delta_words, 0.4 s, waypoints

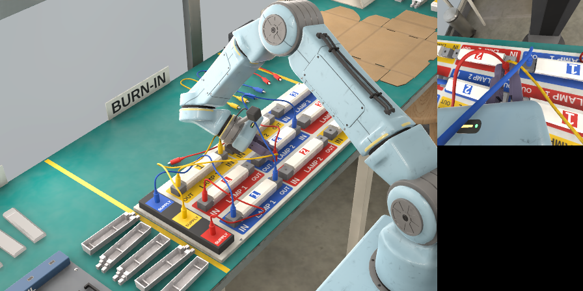R 85 878 1107, 83 47 -30, -35 1 -94, 10. Base. Camera 1750, -2 61 79, 100 4 0

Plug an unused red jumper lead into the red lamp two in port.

R up 1 near 1 tipaway 0 close 10 B500500500
